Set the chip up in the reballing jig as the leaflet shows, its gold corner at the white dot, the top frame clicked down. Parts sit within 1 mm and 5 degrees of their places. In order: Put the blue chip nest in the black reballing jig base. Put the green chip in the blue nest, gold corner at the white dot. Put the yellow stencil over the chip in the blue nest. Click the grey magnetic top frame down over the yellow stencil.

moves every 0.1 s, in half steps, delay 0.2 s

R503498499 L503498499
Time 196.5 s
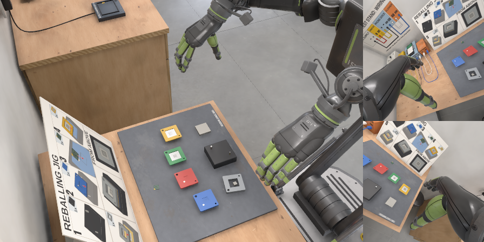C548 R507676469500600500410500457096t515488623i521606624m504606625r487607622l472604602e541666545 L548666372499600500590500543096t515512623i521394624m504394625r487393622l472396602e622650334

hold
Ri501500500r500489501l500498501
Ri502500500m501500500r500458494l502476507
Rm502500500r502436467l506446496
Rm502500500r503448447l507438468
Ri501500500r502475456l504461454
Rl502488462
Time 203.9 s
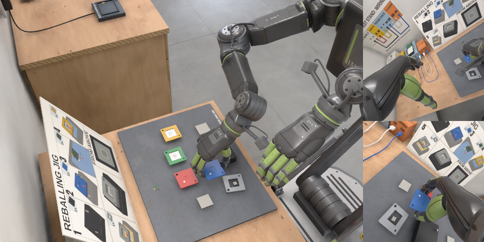C548 R516719407499600498407499462051t515513625i523580625m506580625r490542556l478541551e533674493 L548666372499600500590500543096t515512623i521394624m504394625r487393622l472396602e622649334

R526508580
R518518554
R510524530
R504516512
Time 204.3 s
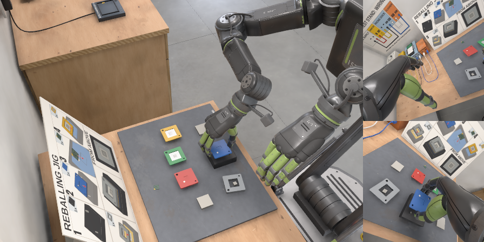C548 R521721425500600498407499462051t515513625i523580625m506580625r489543556l478542551e533676511 L548666372499600500590500543096t515512623i521394624m504394625r487393622l472396602e622650334

hold
hold
R502498501
hold
hold
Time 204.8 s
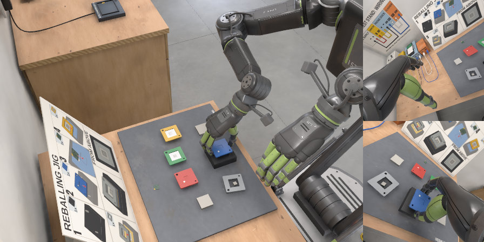C548 R522724428500600499407500462051t515513625i523580625m506580625r489543556l478542551e534678515 L548666371499600500590500543096t515512623i521394624m504394625r487393622l472396602e622650334

R502498501502500501500
R503500499
R503502499502500501500
R502502501
R502502501
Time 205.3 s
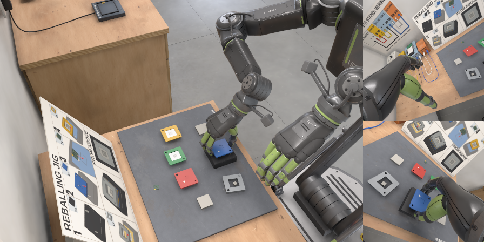C548 R522724427500600500407500462051t515513625i523580625m506580625r489543556l478542551e534678514 L548666372499600500590500543096t515512623i521394624m504394625r487393622l472396602e622649334

R502504501
R502506501
R502504501
R502502501
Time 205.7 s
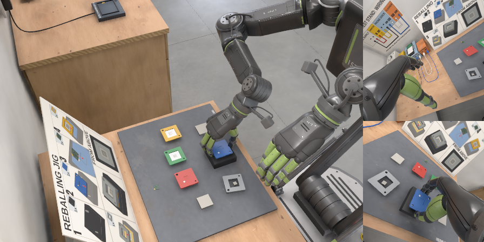C548 R522725427500600500407500462051t515513625i523580625m506580625r489543556l478542551e534678514 L548666372499600500590500543096t515512623i521394624m504394625r487393622l472396602e622649334

Rt502513499
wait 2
Rt501506500i500497500m500497500
Rt499500500i500499500m500499500
Rt500498500i500502500m500502500
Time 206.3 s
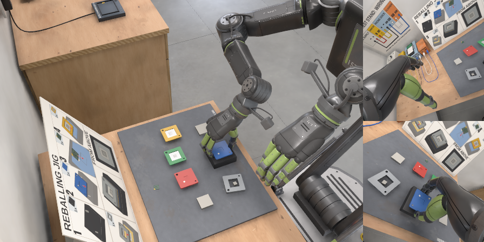C548 R522726427500600500407500462052t515513625i523580625m506580626r489543556l478542551e534678514 L548666372499600500590500543096t515512623i521394624m504394625r487393622l472396602e622649334

Rt500496500i500504500m500505500
Rt500494500i500507500m500507500r500499502l500500501
Rm500507500r501496504l500500503
Rt500498500i500503500m500506500r500499505l500499503
Rm500502500r500499503l501498505
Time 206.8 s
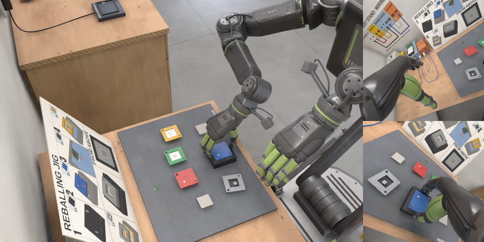C548 R522726427500600500407500462060t515509625i523584625m506584626r490543556l478542551e534678514 L548666371499600500590500543096t515512623i521394624m504394625r487393622l472396602e622650334

R502494501m500499500r500501505l501499503
R502484501
R502470501l500500502
R502460501r500500502
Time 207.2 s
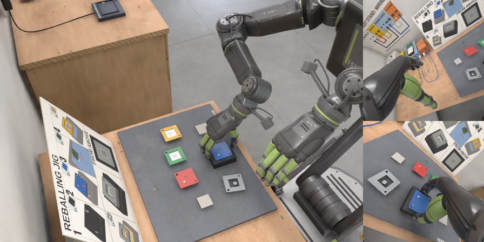C548 R522726427500600500407500462066t515507625i523587625m506588626r490541561l478540556e534678514 L548666371499600500590500543096t515512623i521394624m504394625r487393622l472396602e622650334

R502458501
R502462501l501500501
R502474501r500499501l501500501
R501488503
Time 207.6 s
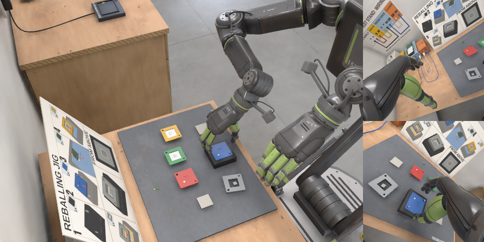C548 R522719427500600500407500462065t515507625i523587625m506587626r490541565l478540558e533675514 L548666372499600500590500543096t515512623i521394624m504394625r487393622l472396602e622649334

Rl500499501
R502498501
hold
R502498501
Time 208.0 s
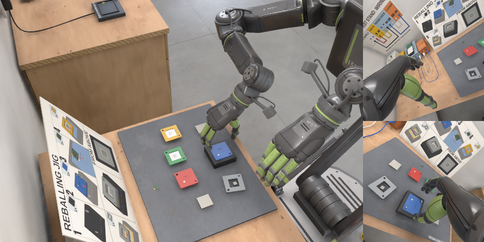C548 R522716427500600500407500462065t515507625i523587625m506587626r490540566l478539559e532673514 L548666372499600500590500543096t515512623i521394624m504394625r487393622l472396602e622649334

hold
Rt500498500i499503501m499494498
Rt500492500i497509501m499478490
Rt500486499i494515499m499464472
Rt500484498i494514497m500464460
Rt500488498i495510497m501479461
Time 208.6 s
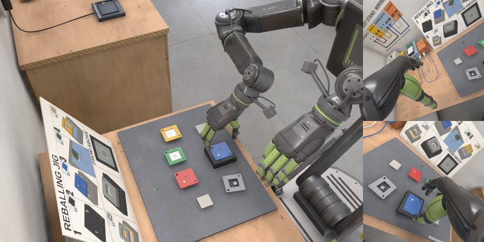C548 R522716427500600500407500462065t515502625i522593626m505573620r490540566l478539559e532673513 L548666371499600500590500543096t515512623i521394624m504394625r487393622l472396602e622649334

hold
hold
Ri499500500m500500497
hold
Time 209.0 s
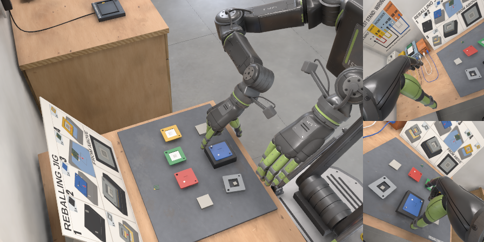C548 R522716427500600500407500462072t515488623i516606623m506544576r490540566l478539559e532673513 L548666371499600500590500543096t515512623i521394624m504394625r487393622l472396602e622649334

Rt500502501i500498501
R487498494500502500500t500515501i500482499
R468500483500506500500t500517499i500482497
R444500470500510500500i500485494
R423502457498514499500t500509493i501487484
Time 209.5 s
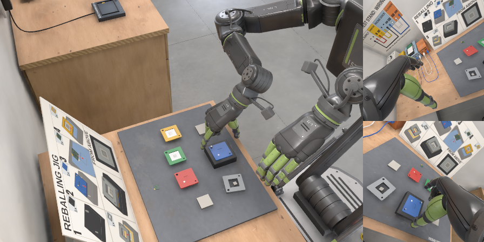C548 R520716426500600500407500463058t515496625i515594625m506544575r490540566l478539559e532673513 L548666372499600500590500543096t515512623i521394624m504394625r487393622l472396602e622649334

R412502452498516499500t501510487i501488487
R407502449499518502500t501510485i501490490
R407502449499518502500t501511489i501491498
R407502449499518502500t501511495i501489500
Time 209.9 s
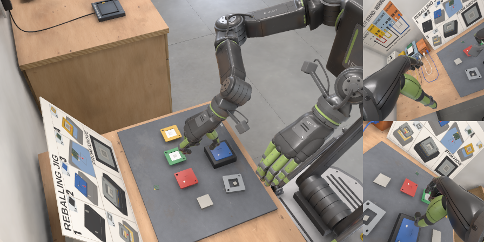C548 R503717417501600501404501473033t516512615i516576609m506544575r490540566l478539559e532672503 L548666371499600500590500543096t515512623i521394624m504394625r487393622l472396602e622649334

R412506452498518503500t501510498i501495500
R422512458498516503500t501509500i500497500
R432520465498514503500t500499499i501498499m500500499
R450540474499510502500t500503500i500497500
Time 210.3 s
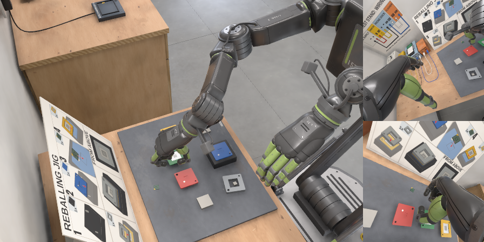C548 R486719407501600500401501484017t517523607i517567608m506544575r490540566l478539559e533669485 L548666371499600500590500543096t515512623i521394624m504394625r487393622l472396602e622649334

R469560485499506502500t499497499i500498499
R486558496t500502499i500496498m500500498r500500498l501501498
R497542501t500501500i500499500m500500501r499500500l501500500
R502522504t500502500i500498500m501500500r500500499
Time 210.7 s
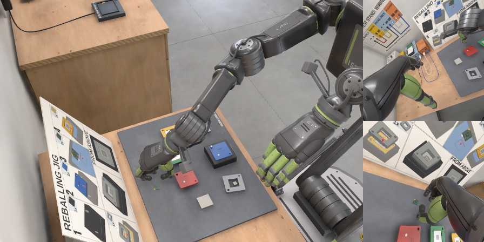C548 R474729400501600500400501492013t517526606i518565607m506544574r490540566l478539559e540670468 L548666371499600500590500543096t515512623i521394624m504394625r487393622l472396602e622649334

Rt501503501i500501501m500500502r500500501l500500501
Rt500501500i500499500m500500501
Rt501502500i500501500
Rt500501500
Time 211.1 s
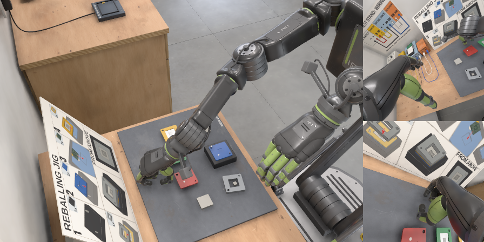C548 R474734400500600500400500492010t517528606i518564607m506544574r490540566l479539559e542672466 L548666371499600500590500543096t515512623i521394624m504394625r487393622l472396602e622649334

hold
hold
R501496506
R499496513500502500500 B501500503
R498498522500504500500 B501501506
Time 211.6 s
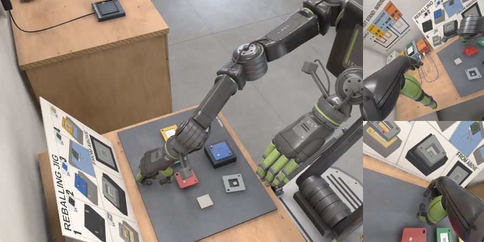C548 R474734400500600500400500492009t517530606i518564607m506543574r490540566l479539559e542672466 L548666371499600500590500543096t515512623i521394624m504394625r487393622l472396602e622649334

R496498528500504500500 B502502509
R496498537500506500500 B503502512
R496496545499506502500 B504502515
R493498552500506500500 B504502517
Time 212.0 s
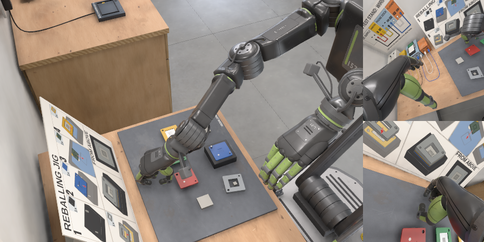C548 R474733401500600500400500493009t517530606i518564607m506543574r490540566l479539559e540673468 L550666369499600500590500544096t515512623i521394624m504394625r487393622l472396602e624649333

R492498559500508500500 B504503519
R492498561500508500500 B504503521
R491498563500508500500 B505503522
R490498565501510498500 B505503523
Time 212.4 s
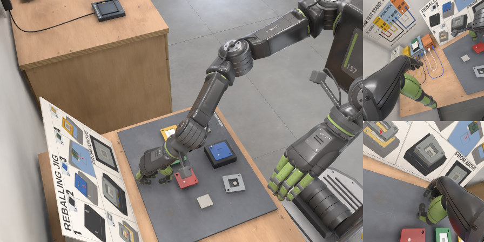C548 R474733401500600499400499493009t517530606i518564607m506543574r490540566l479539559e533674472 L553666362499600500587500549096t515512623i521394624m504394625r487393622l472396602e629649331

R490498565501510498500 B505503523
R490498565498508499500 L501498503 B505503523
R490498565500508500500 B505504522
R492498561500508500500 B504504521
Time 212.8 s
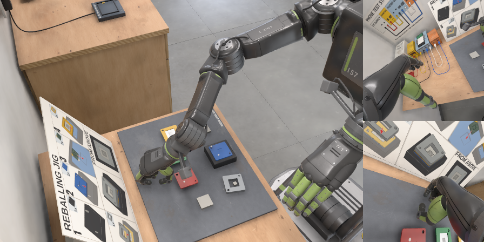C548 R474733401500600500400500493009t517530606i518564607m506543574r490540566l479539559e527674475 L559666355499600500584500555096t515512623i521394624m504394625r487393622l472396602e636649328

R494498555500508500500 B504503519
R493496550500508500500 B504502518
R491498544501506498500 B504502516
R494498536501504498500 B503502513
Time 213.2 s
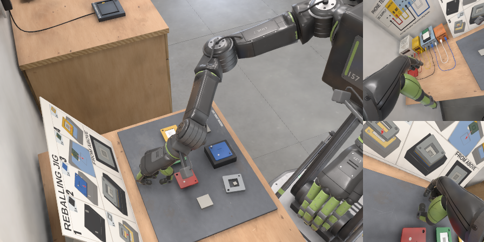C548 R474733401500600499400500493009t517530606i518564607m506543574r490540566l479539559e522674477 L565666348499600500580500560096t515512623i521394624m504394625r487393622l472396602e643649326

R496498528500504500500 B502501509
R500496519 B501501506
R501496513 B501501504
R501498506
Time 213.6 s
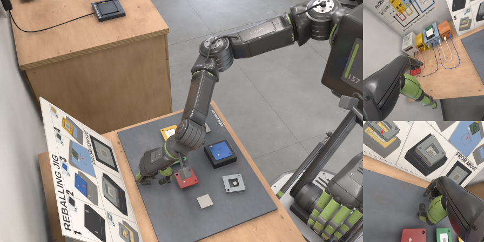C548 R474734401500600500400500493009t517530606i518564607m506543574r490540566l479539559e519674478 L568666344499600500578500563096t515512623i521394624m504394625r487393622l472396602e648649325

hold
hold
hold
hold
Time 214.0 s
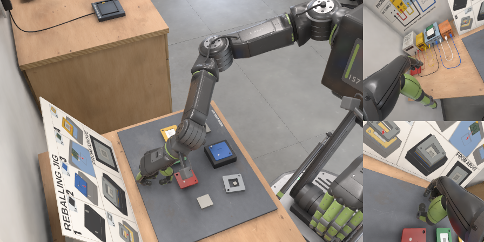C548 R474734401500600500400500492009t517530606i518564607m506543574r490540566l479539559e519674478 L568666343499600500578500563096t515512623i521394624m504394625r487393622l472396602e649649324

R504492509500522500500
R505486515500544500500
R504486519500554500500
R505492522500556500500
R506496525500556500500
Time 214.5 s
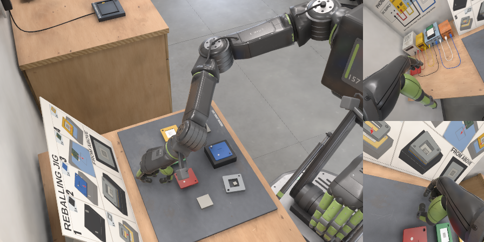C548 R474732402500600500400500508009t517530606i518564607m506543574r490540566l479539559e519674476 L568666344499600500578500563096t515512623i521394624m504394625r487393622l472396602e649649324

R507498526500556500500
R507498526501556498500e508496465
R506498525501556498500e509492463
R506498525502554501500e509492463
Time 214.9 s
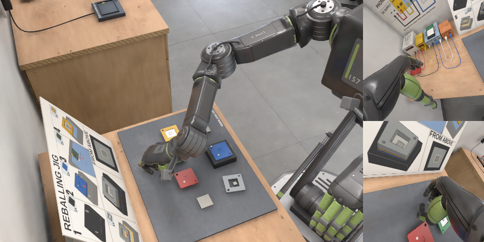C548 R475732407500600499412500548009t517530606i518564607m506543574r490540566l479539559e520674470 L568666344499600500578500563096t515512623i521394624m504394625r487393622l472396602e649649324

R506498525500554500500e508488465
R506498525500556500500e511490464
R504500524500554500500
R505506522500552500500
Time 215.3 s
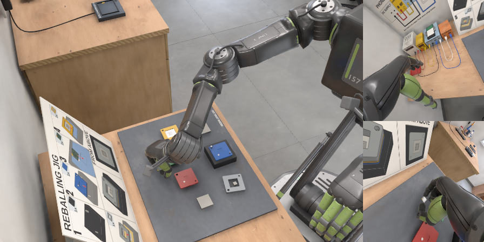C548 R476732412500600499439501579009t517530606i518564607m506543574r490540566l479539559e522672463 L568666344499600500578500563096t515512623i521394624m504394625r487393622l472396602e649649324

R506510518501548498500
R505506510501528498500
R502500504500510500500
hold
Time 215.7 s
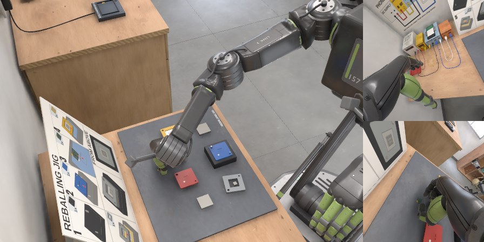C548 R476733416500600499470501595009t517530606i518564607m506543574r490540566l479539559e525672455 L568666344499600500578500563096t515512623i521394624m504394625r487393622l472396602e649649324

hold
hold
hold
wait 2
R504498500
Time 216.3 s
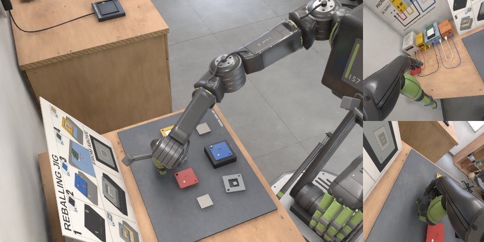C548 R476734417500600500478500598009t517530606i518564607m506543574r490540566l479539559e525672454 L568666344499600500578500563096t515512623i521394624m504394625r487393622l472396602e649649324

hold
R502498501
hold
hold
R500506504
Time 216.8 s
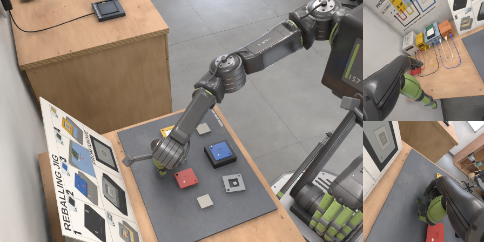C548 R476734417500600500478500597009t517530606i518564607m506543574r490540566l479539559e526672454 L568666344499600500578500563096t515512623i521394624m504394625r487393622l472396602e649649324

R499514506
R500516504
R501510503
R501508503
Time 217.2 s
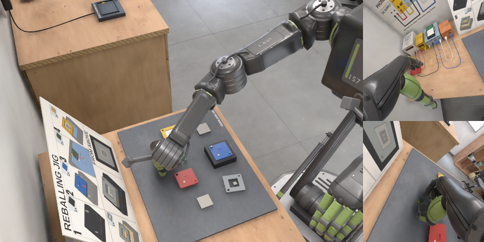C548 R476735417500600500478500597009t517530606i518564607m506543574r490540566l479539559e526673453 L568666344499600500578500563096t515512623i521394624m504394625r487393622l472396602e649649324

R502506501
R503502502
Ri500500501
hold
